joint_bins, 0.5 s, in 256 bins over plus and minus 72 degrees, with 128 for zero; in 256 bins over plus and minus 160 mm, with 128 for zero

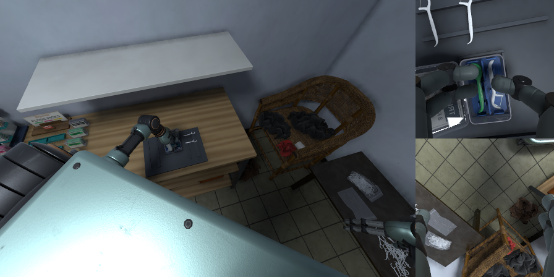R joints -36 92 110 78 -56 -65, 347 -476 194, 0 0 -100, 0 100 0, 126, tips 0 -75 146, 12 74 147, -12 74 147. L joints -3 30 84 47 -70 21, 447 370 52, 22 -25 -94, -88 -47 -8, 13, tips 0 16 130, 12 -14 131, -12 -14 131. Torso joints 851. Base. Head 24 58. Camera 115 28 819, 48 22 -85, 41 -91 0

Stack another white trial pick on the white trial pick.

129 127 128 127 127 128 255 128 128 128 128 128 128 128 128 128 144 118 119 108 114 34 26 128 128 128 128 128 128 128 128 128 128 128 128 128 128 128
